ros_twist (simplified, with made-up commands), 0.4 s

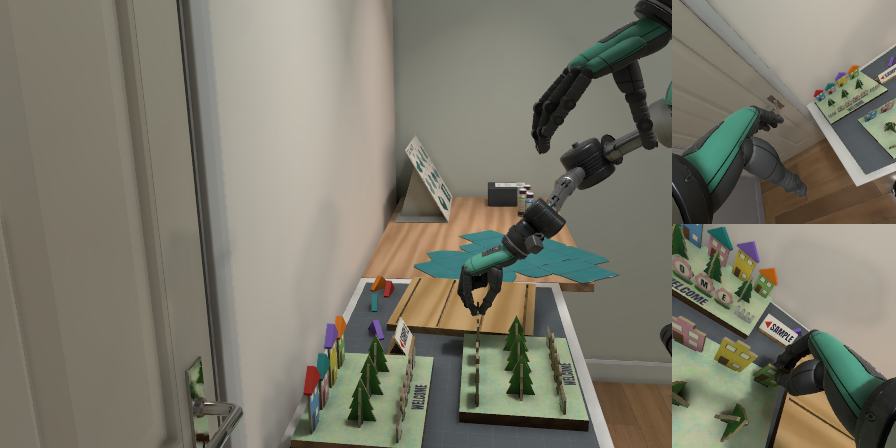R 476 -37 106, 9 0 -100, 99 -4 9, 0, tips 15 39 124, 24 53 126, 6 54 125, -10 42 56, -22 42 51. L 348 430 506, 0 0 -100, -100 -1 0, 96, tips 15 12 123, 21 -106 124, 4 -106 125, -13 -107 122, -28 -104 102. Base. Camera 485 1252 621, 20 -95 -25, -98 -20 -4

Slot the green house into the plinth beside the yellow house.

right_twist: {linear: {x: 0.000, y: 0.000, z: -0.030}, angular: {x: 0.00, y: 0.00, z: 0.00}}
right_gripper: {position: 0.000}
right_thumb: {thumb_x: 0.000, thumb_y: 0.000, thumb_z: 0.000}
right_index: {index_x: 0.000, index_y: 0.000, index_z: 0.000}
right_middle: {middle_x: 0.000, middle_y: 0.000, middle_z: 0.000}
right_ring: {ring_x: 0.001, ring_y: 0.003, ring_z: -0.003}
right_little: {little_x: 0.000, little_y: 0.000, little_z: 0.000}
left_twist: {linear: {x: 0.000, y: 0.000, z: 0.000}, angular: {x: 0.00, y: 0.00, z: 0.00}}
left_gripper: {position: 0.096}
left_thumb: {thumb_x: 0.000, thumb_y: 0.000, thumb_z: 0.000}
left_index: {index_x: 0.000, index_y: 0.000, index_z: 0.000}
left_middle: {middle_x: 0.000, middle_y: 0.000, middle_z: 0.000}
left_ring: {ring_x: 0.000, ring_y: 0.000, ring_z: 0.000}
left_little: {little_x: 0.000, little_y: 0.000, little_z: 0.000}
cmd_vel: {linear: {x: 0.000, y: 0.000}, angular: {z: 0.000}}
